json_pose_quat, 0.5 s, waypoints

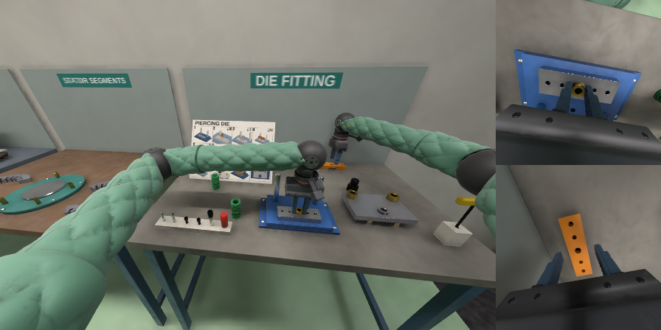R 1032 -327 55, 0 0 -100, -100 -3 0, 60. L 599 -93 62, 0 0 -100, 0 100 0, 24. Base. Camera 155 12 476, 86 14 -49, 16 -99 0
{"right": {"position": [1.032, -0.327, 0.055], "rotation": [0.000, -0.719, 0.695, -0.001], "gripper": 0.060}, "left": {"position": [0.599, -0.093, 0.062], "rotation": [0.002, 0.001, 1.000, 0.000], "gripper": 0.024}, "base": [0.000, 0.000, 0.000]}

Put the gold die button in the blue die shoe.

{"left": {"position": [0.599, -0.093, 0.065], "gripper": 0.037}}
